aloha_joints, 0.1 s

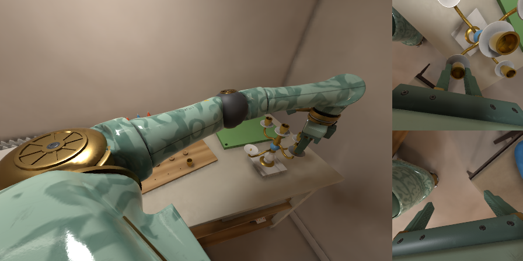R joints -2 8 25 113 139 138 72, 304 -400 771, 0 0 -100, 58 -82 0, 110. L joints 90 6 -73 45 115 -120 -2, 616 89 1017, 0 0 -100, 99 17 -1, 28. Torso joints 346. Base. Head 50 41. Camera 117 64 1391, 48 58 -66, 77 -64 0
[1.568, 0.098, -1.268, 0.791, 2.001, -2.090, -0.033, 0.25, -0.040, 0.138, 0.432, 1.975, 2.424, 2.410, 1.256, 1.00, 0.346, 0.000, 0.000, 0.000, 0.874, 0.717]

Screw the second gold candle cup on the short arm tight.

[1.545, 0.086, -1.202, 0.779, 1.958, -2.136, -0.513, 0.16, -0.039, 0.138, 0.430, 1.975, 2.422, 2.411, 1.257, 1.00, 0.346, 0.000, 0.000, 0.000, 0.874, 0.717]
